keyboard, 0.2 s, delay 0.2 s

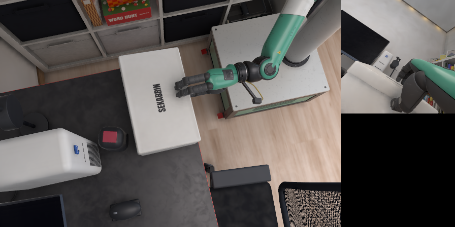R 50 992 266, -84 50 -19, -49 -87 -11, 55, tips 21 20 153, 30 95 155, 6 95 155. Camera 1840, 0 98 19, 100 0 0

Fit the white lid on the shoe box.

> r7 x1 thumb 1 1 0
